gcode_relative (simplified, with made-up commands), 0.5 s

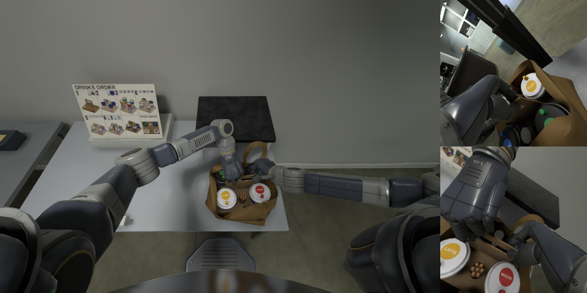R 409 -151 201, -4 21 -98, 99 15 -1, 0, tips 16 40 124, 25 52 126, 7 52 125, -10 43 56, -22 42 51. L 397 -52 202, 3 -21 -98, 99 14 0, 0, tips 15 -40 124, 25 -52 126, 7 -53 126, -10 -43 56, -22 -42 51. Base. Head 0 56. Camera 107 -1 882, 56 0 -83, 0 -100 0

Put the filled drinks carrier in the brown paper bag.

T1 G91 G1 X-0.1 Y-0.1 Z-2.6
T1 M100 (middle) 0.6 1.2 1.1
T2 G91 G1 X0.1 Y-0.2 Z-2.9
